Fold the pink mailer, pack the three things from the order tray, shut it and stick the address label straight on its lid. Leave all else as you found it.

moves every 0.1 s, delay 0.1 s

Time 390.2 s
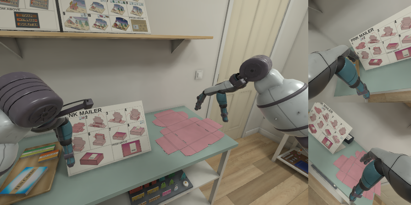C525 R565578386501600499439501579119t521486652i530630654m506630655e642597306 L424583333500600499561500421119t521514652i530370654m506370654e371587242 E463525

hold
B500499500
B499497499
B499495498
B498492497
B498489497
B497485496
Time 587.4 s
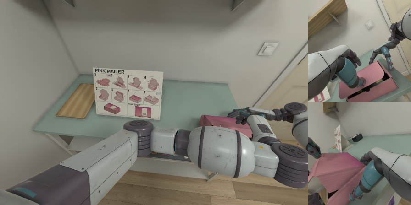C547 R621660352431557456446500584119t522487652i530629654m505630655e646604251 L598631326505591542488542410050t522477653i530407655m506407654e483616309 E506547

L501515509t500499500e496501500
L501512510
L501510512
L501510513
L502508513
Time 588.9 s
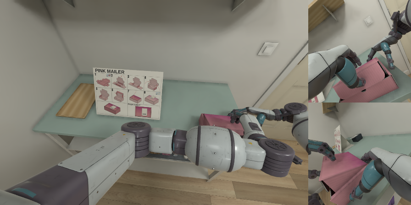C547 R621660352431557457447500585119t522487652i529632653m505630655e646604251 L599640334505591541488542410050t521478653i530407655m506407654e480617309 E506547

hold
Ri501493502
Ri501491503
Ri501489503 Lt501495500
Ri501488503
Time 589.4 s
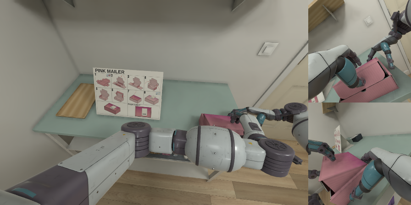C547 R621660352431557457447500585119t522487652i529630653m505630655e646604251 L599640334505591541488542410050t521477653i530407655m506407654e481617309 E506547

Ri501488503 Lt502495499
Ri501488503 L500497503
Ri501487503 L501495505
Ri501487503 L501494507
L502495508
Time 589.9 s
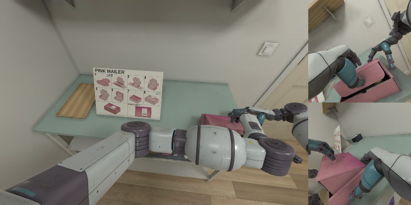C547 R621660352430558457447500585119t522487652i529624655m505630655e646604251 L599639335505591541488541410049t521477653i530407655m506407654e481617309 E506547

L502496509t502495500e500494505
L501497509
L501499507
hold
hold
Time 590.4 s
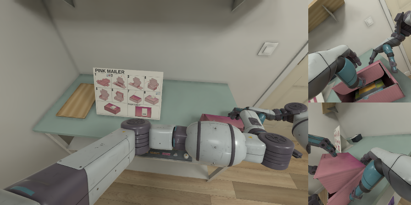C547 R621659353430558457448500585119t522487652i529622656m505630655e646604251 L600637338505591541488541410050t522478653i530407655m506407654e481615311 E506547

L500500502
Ri502490502 Lt501494500
hold
hold
hold
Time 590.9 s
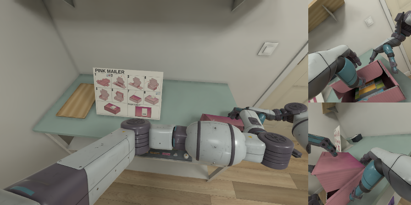C547 R621660352430557457447500585118t522487652i530620656m505630655e646604251 L600637338505591541488541410048t522476653i530407655m506407654e480615311 E506547

Ri500493501
hold
Lt501497500
Ri500493502
hold
Ri500495501 Lt500498500
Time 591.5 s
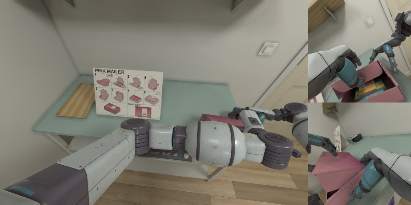C547 R621660352430557457447500585117t522487652i530619656m505630655e646604251 L600637338505591541488542410048t522476653i530407655m506407654e480615311 E506547

Ri500497500
Ri500499499
Ri500499500 Lt500498500
Ri500496501
Lt500498500
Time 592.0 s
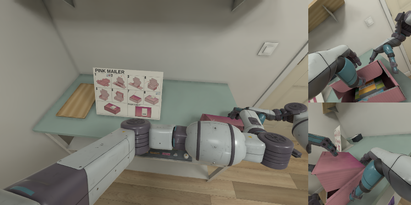C547 R621660352431557457447500585118t522487652i530621655m505630655e646604251 L600637338505591541488542410049t522476653i530407655m506407654e480615311 E506547

hold
hold
Lt500498499
hold
Ri500496501
Lt500498500
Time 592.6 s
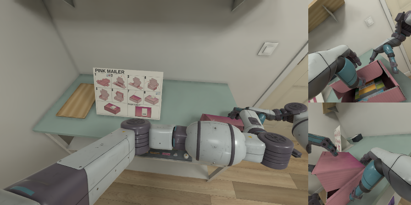C547 R621660352431557457447500585118t522487652i530620656m505630655e646604251 L600637338505591541488542410050t521477653i530407655m506407654e480615311 E506547

Ri500497501
Ri501498500
Ri501499500
hold
Ri500499500
hold
Lt500497500
hold
Ri501497501
hold
Ri501496501
Ri500496501
Ri500496501
Ri500496501
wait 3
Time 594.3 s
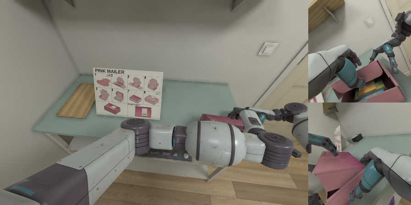C547 R621660352431557457447500585118t522487652i529621656m505630655e646604251 L600637338505591541488542410050t521477653i530407655m506407654e480615311 E506547

L499505498501502500500t500496500
L498510495501504500500
L498514493500504500500
L498513494500503500500t500498500
L499515495499502500500t500499500
L499515497t500499500e497504498
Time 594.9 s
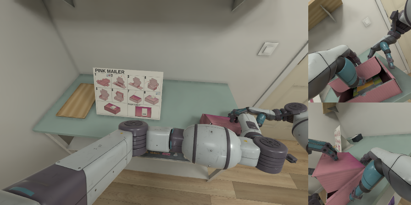C547 R621660352431557457447500585118t522487652i529621656m505630655e646604251 L599642336507591541484542411048t521475653i530407655m506407654e478617310 E506547

L500510498499500500500t500499500
hold
Lm499501501
hold
hold
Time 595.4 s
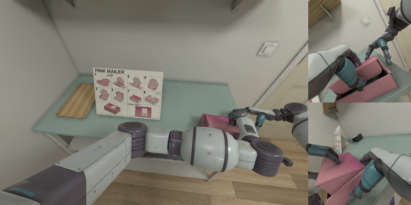C547 R621660352431557457447500585118t522487652i529621656m505630655e646604251 L599646335507591540483541410052t521478654i530407655m506406655e477618310 E506547

Lt500496499i500501500m500502500
hold
Li501501500
Ri501497500 Lt500495499m500503499
hold
Li500501500
Ri500497501
Ri500496501 Lt501494500
Ri500495501 Lm501504500
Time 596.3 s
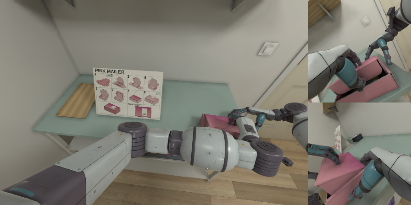C547 R621660352431557456447500585118t522487652i530621655m505630655e646604251 L599646335507591540483541410051t521478653i530407655m505406655e477618310 E506547

Ri500495501
Ri500495501 Lm501504499
Li499501500
Ri500495501 L501502500495500501500t500498499i499498500m500500499
Ri500495501 L501502499487500502500t500502499i499493500m500496499e503499500
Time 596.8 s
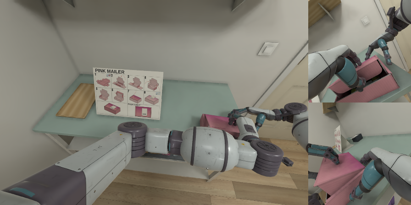C547 R621660352431557456447500585117t522487652i530619656m505630655e646604251 L599646335507591540483541410050t522477654i530407655m506407654e477618310 E506547

L502503497482500503500t500507500i500488500m500491500e505491506
Ri500495501 L501503496483500503500t500511500i500486500m500487500e504484512
R501501500i500495501 L500503495485500503500t501510500i500492500m500488501e503482513
R501501502 L499503495486500503500m500491500e502482513
R500500503 L499503495486500502500t500503500e501482513
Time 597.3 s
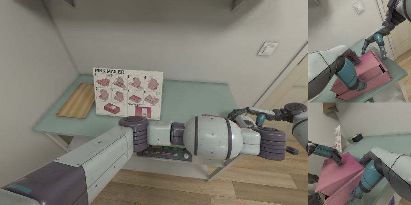C547 R621660352431557456447500585116t522487652i529616657m505630655e646604251 L599647331503599515482515403078t522490653i529393655m506391654e479613313 E506547

R500500504i500503500 L499503496487500502500e501482513
R501500504i500512498 L499504498489500502500t499499500i501501500m500501500e501484511
R501500503i500513497 L500505500491500502500t500499500i501502500m500503501e501487508
R501500502i500510497 L500506501494500501500m500504501e500490506
L500506500i500502500m500504501e499492505
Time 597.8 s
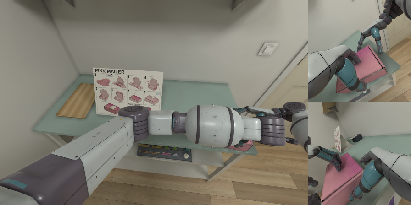C547 R621660354431557456446500584119t522487652i529626655m505630655e645604253 L599649330499600496482496402080t521491653i530393655m506388654e479605319 E506547

L500506500m500505500e499494504
Le500497502
Lm500504500
Li500499500m500504501
Lm500504501
hold
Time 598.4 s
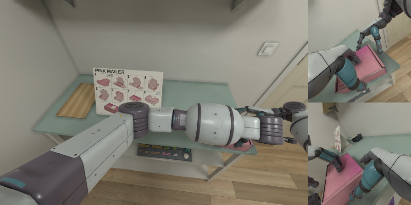C547 R621660354431557456446500584119t522487652i529627655m505630655e645604254 L599650330499600496482496402078t521491653i530393655m506392654e479602321 E506547

hold
Lm500504500
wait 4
Li500501500m500501501
hold
Lm499500501
hold
Lm499499500
R501498501t499508502i500499500m501499500 L499502500t500498500i500502500m500502500
R504489508t499511501i500496500m501495499 L499495500t500494500i500506500m500506500
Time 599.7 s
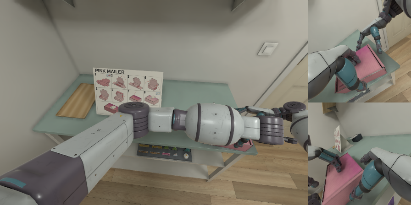C547 R621660354431557456446500584119t522487652i529627654m505630655e645604254 L599650330499600496482496402077t522491653i530393654m505395654e479602321 E506547

R508479515t500513501i500494500m500492500 L500486500t500491500i500509500m500509500e501485508
R507472518503502501500t500512500i501494499m500490500 L500478500t500489500i500510500m500510500e503474514
R503472518506504501500t500511500m500489500 L499477500t500489500i500511500m500511500e501476512
R499473517509506501500t500511500i500495499m500489500 L496482498500502500500t500490500i500511500m500506500
R497470517512507502500t500511500i500493499m500489500 L492484498501503500500t500492500i500505500m500505500
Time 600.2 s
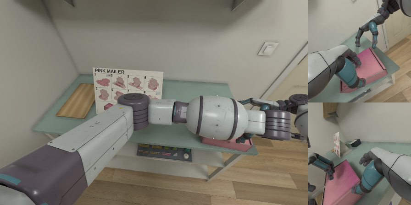C547 R624648362429559462449495586089t521506653i530615655m506616654e645601257 L598642329499600495482495402049t522477653i530407655m505409655e480594325 E506547

R495472516513507502500t500511500i500491500m500489500 L485489497502505499500t500498500i500504500m500504500
R493473517513507502500t500511500i500490500m500489500 L481493495502506499500t500498500
R489478518513508502500t500509500i500490500m500489500 L479495495503507499500i500502500m500501500
R485483520512508503500t500508500i500489500m500490500e500507491 L480495495503507499500t500493499i500505499m500502499e474496508
R481490520511507503500t500507500i500489500m500489500 L480495495503507498500t500498500i500501500m501500500e473495508
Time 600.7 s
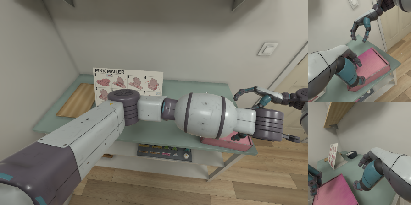C547 R620635372424563485461474588057t521522653i530601655m506599655e647601251 L590637327501600500472500404038t522472653i530413654m505413654e471593328 E506547

R478494522511506502500t500501500i500489500m500495500 L479494495502507499500i500499500e473495507
R476497522511506502500t500501500i500495500m500495500 L479494495502507499500m500499500e473496506
R476496523511507502500t500502500i500496500m500496500 L479494495502507499500e474496506
R476496522511507502500t500504499i500497499m500498499 L479495495503507499500e473498505
R476496522511506502500t500499500i500498500m500499500 L479495495503508499500t500501500e472505500
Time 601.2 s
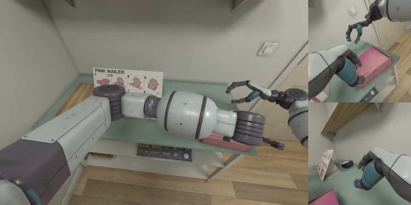C547 R608631384421561506472456585041t521527653i530589655m506589654e643608251 L579634325504600505460506409036t522470653i530413654m506413654e457590332 E506547

R476495523511506502500t500499500 L480494495503507498500
R476496523511507502500t500507499i500495499m500497500 L480495495502507498500
R475498522510507502500t500501500i501500500m500499500 L479495495502507499500
R476497522511507502500t500502500i500499500m500499500 L479495496503507499500
R476496523511506502500t500497501i500503501m500501500 L479494495503507499500
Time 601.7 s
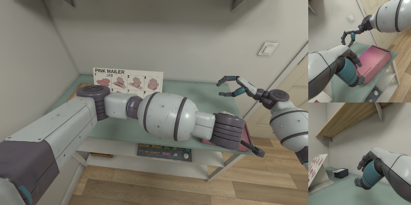C547 R595629397421555526483439578035t521530653i530586654m506587654e634617253 L569631322508599510448512415037t522471653i530413654m506413654e442591332 E506547

R475497522511506502500e476520510 L479495494503507499500e471493501
R475496523511506502500 L479494495503507498500e471491501
R476497523510507502500 L479495496503507498500
R475497523510507502500 L479495496502507499500
R477497521510506502500 L481495496502507499500
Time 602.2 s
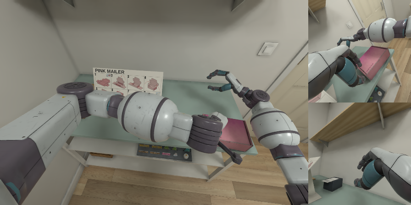C547 R583626410423546544493425566039t521528653i530587655m506588654e621627259 L558628320512598515439519423037t522471653i530413654m506413654e427588332 E506547

R485499513507504501500 L488496497
R494500505 L495499498
L501500499500501500500
L502501500
L500501501500500500500
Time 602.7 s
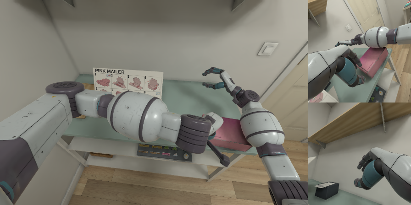C547 R578626415424541551497420560039t521528653i530587655m506588654e612632263 L554627319514598516434521428037t522471653i530413654m506413654e420586331 E506547

L499500501
B500502500
B500506500
B500511500
R499500500 B500516500
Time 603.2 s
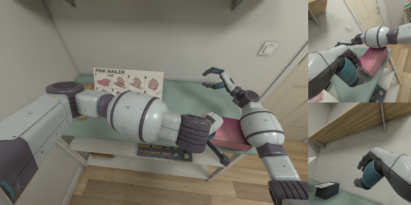C547 R578626415424541551497420560039t521528653i530587655m506588654e612632262 L554627319514598515435521427037t522471653i530413654m506413654e419586331 E506547

B500521500
L498500500 B500525499
B500528499
B500531499
B500534500
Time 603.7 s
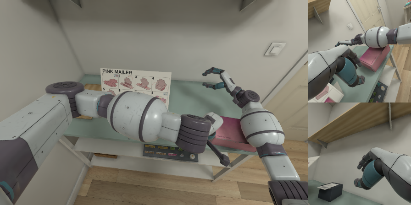C547 R578626415424541551497420560039t521528653i530587655m506588654e613632262 L554627319514598515435521427037t522471653i530413654m506413654e421586331 E506547

B500536500
B500538500
B500539499
B500539499
B500539499
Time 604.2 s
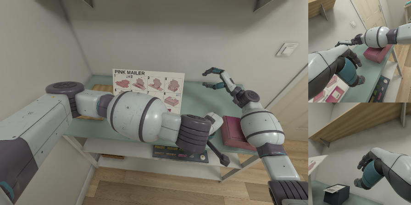C547 R578626415424541551497420560039t521528653i530587655m506588654e614632262 L554627319514598515435521427037t522471653i530413654m506413654e422586331 E506547

B500539500
B500538500
B500536500
B501534499
B501531499
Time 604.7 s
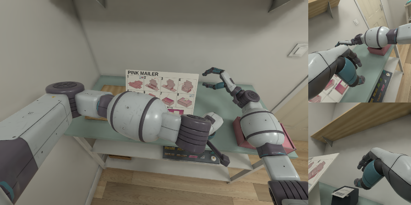C547 R578626415424541551497420560039t521528653i530587655m506588654e614632262 L554627319514598515435521427037t522471653i530413654m506413654e422586331 E506547

B500527500
B500523500
B500520500
B500516499
B500511500
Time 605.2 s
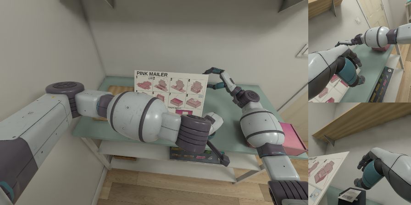C547 R578626415424541551497420560039t521528653i530587655m506588654e613632262 L554627319514598515435521427037t522471653i530413654m506413654e421586331 E506547

B500506500
hold
hold
hold
hold
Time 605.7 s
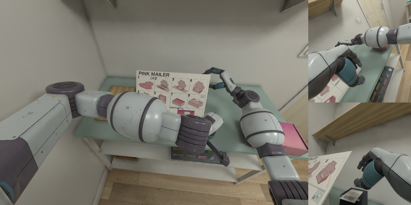C547 R578626415424541551497420560039t521528653i530587655m506588654e612632262 L554627319514598515435521427037t522471653i530413654m506413654e419586331 E506547

hold
R491516502
R483532503500499500500
R477543504
R479539505500499500500e477510507
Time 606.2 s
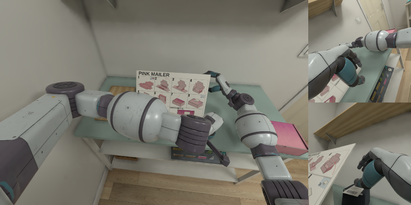C547 R574634415424541550497420560039t521528653i530587655m506588654e608635263 L554627319514598515435521427037t522471653i530413654m506413654e420586331 E506547

R484534504e483506506
R493527503
R497522502
R498520504
R497514512
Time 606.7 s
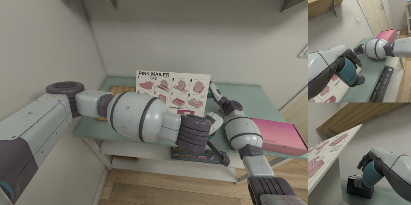C547 R568649417423541550496420560039t521528653i530587655m506588654e598638267 L554627319514598516435521427037t522471653i530413654m506413654e420586331 E506547

R496506518
R498501514
hold
hold
hold
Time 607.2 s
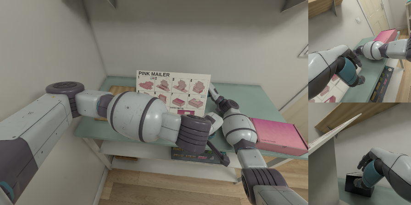C547 R567652422423541550496420560039t521528653i530587655m506588654e594636273 L554627319514598515435521427037t522471653i530413654m506413654e420586331 E506547

hold
hold
hold
R500501501
hold
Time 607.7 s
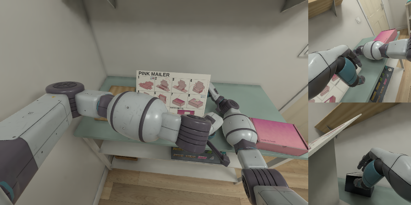C547 R567652422424541550496420560039t521528653i530587655m506588654e595636273 L554627319514598515435521427037t522471653i530413654m506413654e420586331 E506547

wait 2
R499500501t500505500i500496500m500497500
R499500502t500506500i500494500m500495500
R498500503t500506500i500494500
R498500503t500505500i500494500m500495500
Rt500504500i500494500m500495500
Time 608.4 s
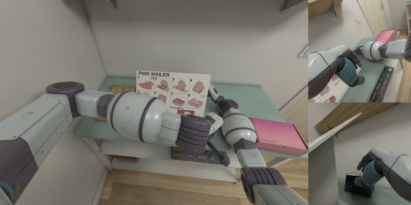C547 R566652423424541550496420560029t522534653i530582655m506584654e594636274 L554627319514598515435521427037t522471653i530413654m506413654e420586331 E506547

Rt500504500i500494500m500495500
Rt500504500i500494500m500495500
R500499500t500505500i500494500m500495500
Rt500505500i500493500m500495500
R500499500t500505500i500493500m500495500
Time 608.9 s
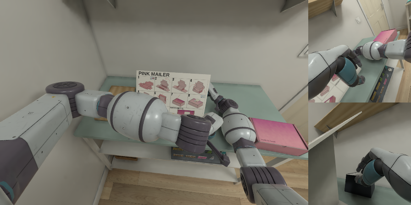C547 R566652423424541550496420560014t522540653i530573655m506576654e594635275 L554627319514598515435521427037t522471653i530413654m506413654e420586331 E506547

Rt500505500i500493499m500495500
Rt499505500m500495500
Rt499505500m499500500
Rt499506499m500501499
Rt500504498i500498499m500497498
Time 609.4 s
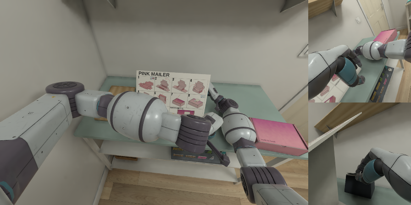C547 R566652423424541550496420560001t522546654i530565655m506572655e594635275 L554627319514598515435521427037t522471653i530413654m506413654e420586331 E506547

R500500501t500508497i499494498m500494498
Rt501513495i499491496m500493498
Rt501514495
R501500501i500491497
R501498501
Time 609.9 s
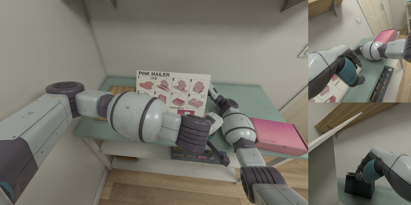C547 R566651423424541550496420560000t522549653i529564654m505570655e594635275 L554627319514598515435521427037t522471653i530413654m506413654e420586331 E506547

R501491503t501512496
R500482506
R500474508e509492504
R500473509t500508498i499494498m500499500e510491505
R500473508t501510497i499493497
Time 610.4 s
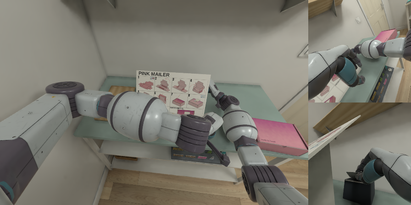C547 R566645426424541550496420560000t522549653i530564654m506568654e596634276 L554627319514598515435521427037t522471653i530413654m506413654e420586331 E506547

R501474505t501508497i499494497
R503472502i500494497
R505474498
R508475495
R511476494e517495493
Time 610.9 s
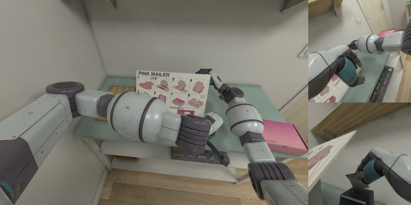C547 R567631428424541550496420560000t521549652i530564654m505569654e601631276 L554627319514598515435521427037t522471653i530413654m506413654e420586331 E506547

R510481495e514495495
R506490497e507497497
Re501499499
hold
hold
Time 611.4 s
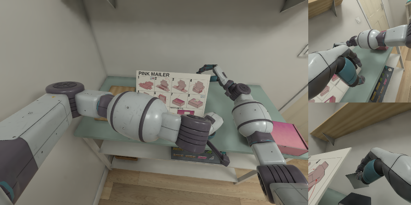C547 R570624426424541550496420560000t521549652i530564654m505569654e606629274 L554627319514598515435521427037t522471653i530413654m506413654e419586331 E506547

B500499500
B500496500
B500491500
B500487500
B500482500
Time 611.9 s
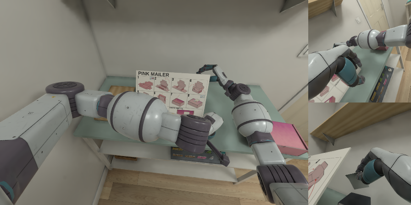C547 R571624426424541550496420560000t521549652i530564654m505569654e607629274 L554627319514598515435521427037t522471653i530413654m506413654e420586331 E506547

B500478500
Rt501507498m501498499 B500474500
B500471500
B500469500
B500466500
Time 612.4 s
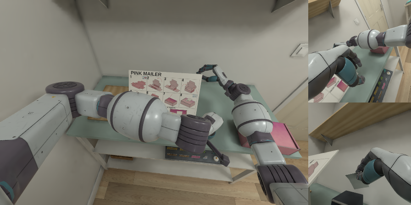C547 R571624426424541550496420560000t521549652i530564654m506569654e606629274 L554627319514598515435521427037t522471653i530413654m506413654e420586331 E506547

B500464500
B500462500
B500461500
B500460500
B500460500
